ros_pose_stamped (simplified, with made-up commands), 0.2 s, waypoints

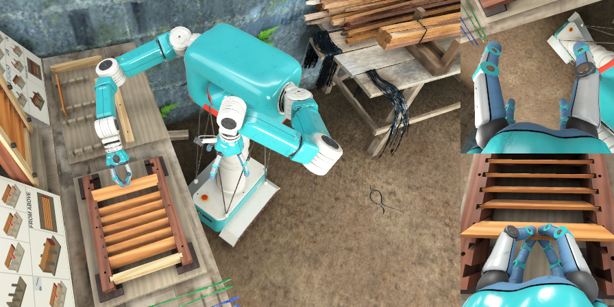R 585 -94 82, 34 62 -71, 36 -78 -51, 9, tips 0 -11 123, 11 0 123, 0 11 122, -10 0 123. L 415 236 343, 0 0 -100, 0 -100 0, 126, tips 0 73 123, 73 0 123, 0 -73 123, -73 0 123. Base. Camera 943 583 1253, -49 -32 -81, -61 79 6
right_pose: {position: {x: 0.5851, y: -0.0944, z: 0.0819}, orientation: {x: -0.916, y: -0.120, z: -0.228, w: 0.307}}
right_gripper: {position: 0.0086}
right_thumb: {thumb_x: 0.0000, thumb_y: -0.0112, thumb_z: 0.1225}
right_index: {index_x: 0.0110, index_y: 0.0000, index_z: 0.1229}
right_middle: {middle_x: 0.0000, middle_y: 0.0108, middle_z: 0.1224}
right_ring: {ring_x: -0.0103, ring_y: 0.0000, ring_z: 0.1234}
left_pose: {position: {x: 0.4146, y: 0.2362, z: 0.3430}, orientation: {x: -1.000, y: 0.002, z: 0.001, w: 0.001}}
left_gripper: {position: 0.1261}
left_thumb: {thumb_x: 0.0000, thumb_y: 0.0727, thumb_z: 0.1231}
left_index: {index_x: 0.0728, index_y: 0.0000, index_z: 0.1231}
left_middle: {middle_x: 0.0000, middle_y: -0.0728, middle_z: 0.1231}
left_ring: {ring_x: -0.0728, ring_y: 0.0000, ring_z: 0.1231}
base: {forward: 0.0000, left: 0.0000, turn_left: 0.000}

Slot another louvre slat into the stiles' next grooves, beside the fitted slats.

right_pose: {position: {x: 0.5881, y: -0.0909, z: 0.0783}, orientation: {x: -0.916, y: -0.120, z: -0.228, w: 0.307}}
right_gripper: {position: 0.0000}
right_thumb: {thumb_x: 0.0000, thumb_y: -0.0031, thumb_z: 0.1183}
right_index: {index_x: -0.0020, index_y: -0.0030, index_z: 0.1159}
right_middle: {middle_x: -0.0010, middle_y: -0.0002, middle_z: 0.1164}
right_ring: {ring_x: 0.0037, ring_y: -0.0030, ring_z: 0.1154}
left_pose: {position: {x: 0.4147, y: 0.2361, z: 0.3430}, orientation: {x: -1.000, y: 0.002, z: 0.001, w: 0.001}}
